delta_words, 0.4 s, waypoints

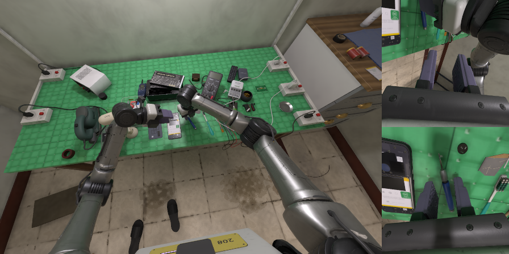R -15 630 349, 1 100 -1, 86 0 51, 28. L -102 498 267, 78 58 26, 54 -82 19, 28. Camera 666, 0 92 40, 100 0 0

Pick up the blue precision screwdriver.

R down 22 near 1 tipaway 0 L right 0
